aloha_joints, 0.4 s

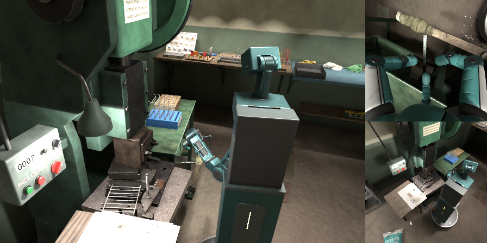R joints -51 16 109 -48 -87 -124, 455 274 790, 35 6 -93, -90 29 -32, 41, tips 0 -29 137, 25 14 137, -25 14 137. Torso joints 545. Base. Camera -967 208 1754, 88 9 -47, 11 -99 3
[-0.884, 0.280, 1.905, -0.843, -1.513, -2.169, 0.28, 0.000, -0.029, 0.137, 0.025, 0.014, 0.137, -0.025, 0.014, 0.137, 0.545, 0.000, 0.000, 0.000]

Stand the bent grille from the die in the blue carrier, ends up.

[-1.184, 0.314, 2.183, -0.980, -1.736, -2.412, 0.15, 0.000, -0.022, 0.137, 0.015, 0.009, 0.136, -0.015, 0.009, 0.136, 0.545, 0.000, 0.000, 0.000]
